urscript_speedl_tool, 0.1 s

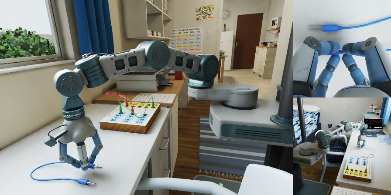R -222 349 456, 0 100 -1, -46 1 89, 13, tips 0 -19 157, 14 0 155, 0 13 155, -19 0 157. Base. Camera 1140, -2 30 95, 100 5 0

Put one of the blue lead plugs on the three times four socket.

speedl(in_tool([-0.002, 0.000, -0.007, 0.00, 0.00, 0.00]), a=5)
rq_move(254)
set_thumb([0.000, 0.000, 0.000])
set_index([0.000, 0.000, 0.000])
set_middle([0.000, 0.000, 0.000])
set_ring([0.000, 0.000, 0.000])
set_base([0.000, 0.000, 0.00])
